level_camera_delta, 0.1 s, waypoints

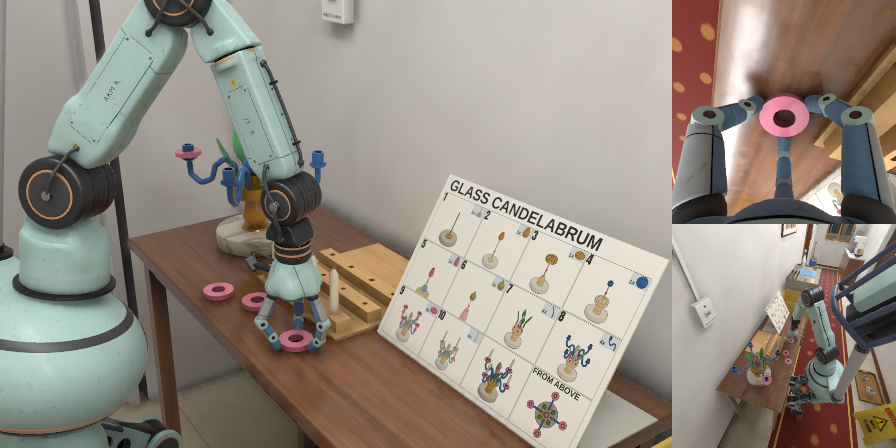R -74 654 1098, 0 100 0, 90 0 44, 53, tips 0 -34 147, 30 17 147, -30 17 147. Base. Camera 669, 0 38 93, 100 1 0

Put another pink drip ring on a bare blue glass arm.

R500502500500499501483t500519494i477486490m522487491 B500500500
